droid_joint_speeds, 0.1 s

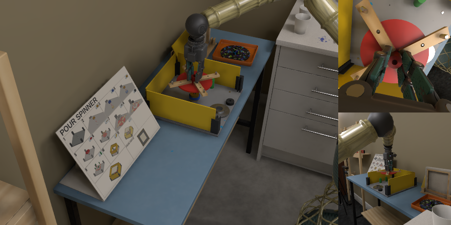R joints 127 24 59 88 -56 -79 -37, 797 -57 151, 0 0 -100, -100 4 0, 24. Torso joints 460. Base. Camera 331 1327 1173, 30 -71 -64, -92 -38 -1

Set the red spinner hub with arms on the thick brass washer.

[-0.03, 0.09, -0.06, 0.06, -0.06, 0.07, -0.04, 1.00, -0.002, 0.000, 0.000, 0.00]
